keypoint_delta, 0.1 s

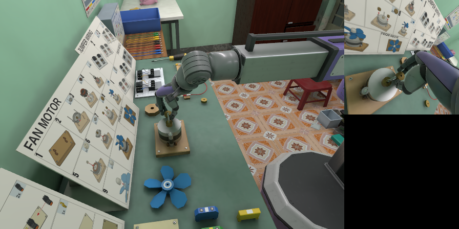R -46 453 535, 0 100 0, -71 0 70, 21, tips 13 29 121, 24 65 122, 6 66 123, -8 31 75, -18 31 66. Base. Camera 538, -4 65 76, 100 7 0

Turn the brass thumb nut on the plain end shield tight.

R500498501515501515487501484t500500500i500501500m500501499r500500500l501500500 B500500500
